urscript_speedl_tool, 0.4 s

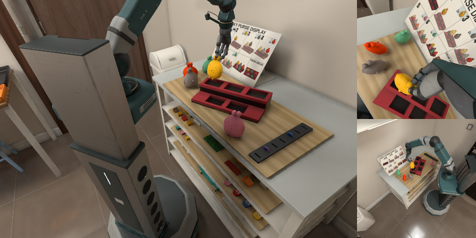R 165 430 1002, -40 80 -44, 54 60 59, 9, tips 16 35 124, 21 56 125, 4 60 125. Base. Camera 1440, -6 63 77, 100 9 0

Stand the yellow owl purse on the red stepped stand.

speedl(in_tool([0.007, -0.007, 0.029, 0.00, -0.33, -0.44]), a=5)
rq_move(255)
set_thumb([-0.002, 0.001, -0.002])
set_index([0.000, 0.000, 0.000])
set_middle([0.000, 0.000, 0.000])
set_base([0.000, 0.000, 0.000])
